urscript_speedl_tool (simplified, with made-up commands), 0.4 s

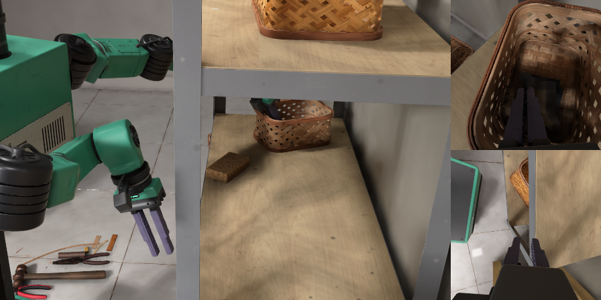R -103 655 901, 31 95 -4, 93 -32 -16, 18. L 176 689 1576, 44 84 32, 64 -4 -77, 3. Camera 1312, 1 44 90, 100 -3 0

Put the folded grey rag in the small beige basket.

right: speedl(in_tool([0.000, 0.000, 0.000, 0.00, 0.00, 0.00]), a=5)
right: rq_move(197)
left: speedl(in_tool([-0.008, 0.016, -0.002, -0.10, -0.03, 0.21]), a=5)
left: rq_move(242)
